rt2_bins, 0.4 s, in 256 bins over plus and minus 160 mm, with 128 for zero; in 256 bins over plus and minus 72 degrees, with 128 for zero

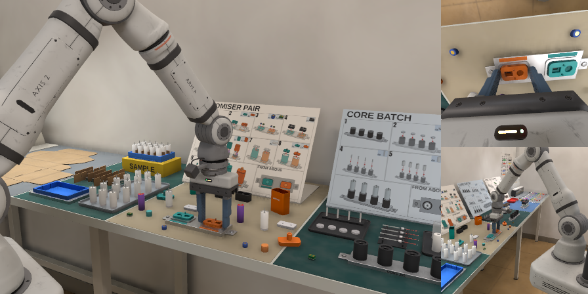R 562 -37 827, 0 0 -100, -29 96 0, 57. Base. Camera -61 -696 1208, 68 70 -21, 72 -70 0

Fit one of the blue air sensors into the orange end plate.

0 128 127 140 128 128 131 106 128 128 128
